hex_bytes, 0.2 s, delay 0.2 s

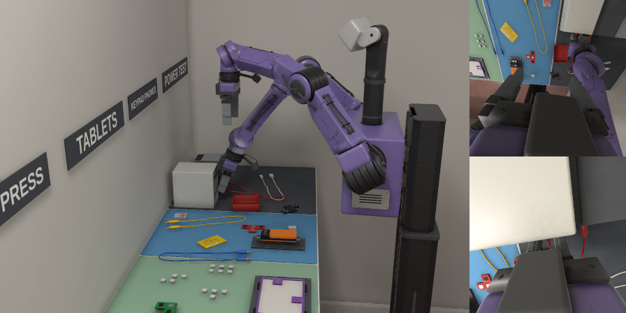R -58 759 1897, -34 94 5, 14 0 99, 27. L -21 454 1760, 0 100 0, 22 0 98, 94. Base. Camera 814, -1 32 95, 100 2 0

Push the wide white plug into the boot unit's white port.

75D9006C77AC7D8920B068018057FD800800800000800800800
